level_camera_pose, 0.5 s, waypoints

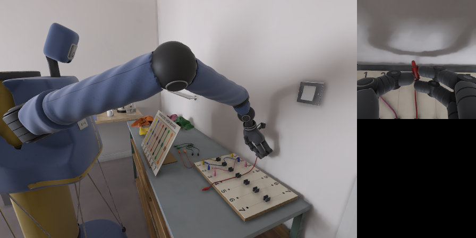R 425 444 800, 43 89 18, 35 2 -94, 1, tips 0 -15 158, 15 12 160, -15 6 159. Base. Camera 566, 0 29 96, 100 1 0
R606611450543589518535502406001t500500500i500500500m500500500 B500500500

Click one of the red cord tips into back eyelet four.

R598617456535592518488524404000t500501499i500498499m500501500
